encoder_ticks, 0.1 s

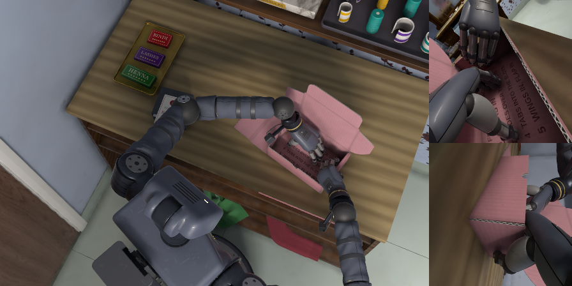R joints 55 49 -75 101 65 -21 -58, 597 -108 34, 75 11 -65, -7 99 8, 15, tips 11 32 122, 19 62 124, 4 64 124, -12 65 121, -28 67 110. L joints 60 23 -65 77 83 -63 -37, 574 17 16, 1 -2 -100, -19 98 -2, 90, tips 15 7 124, 21 -99 125, 5 -97 125, -12 -100 121, -28 -100 105. Torso joints 620. Base. Camera -53 -334 1749, 23 31 -92, 74 -67 -4
2673,2602,1194,3199,2789,1813,1387,15,11,32,122,19,62,124,4,64,124,-12,65,121,-28,67,110,2734,2311,1307,2921,2987,1332,1626,90,15,7,124,21,-99,125,5,-97,125,-12,-100,121,-28,-100,105,620,0,0,2048

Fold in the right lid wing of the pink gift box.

2713,2601,1180,3191,2861,1785,1356,25,14,26,124,21,66,125,4,66,125,-12,67,122,-28,70,109,2725,2304,1301,2901,2984,1336,1614,90,15,6,125,21,-99,125,4,-100,125,-12,-100,122,-28,-100,105,619,0,0,2048
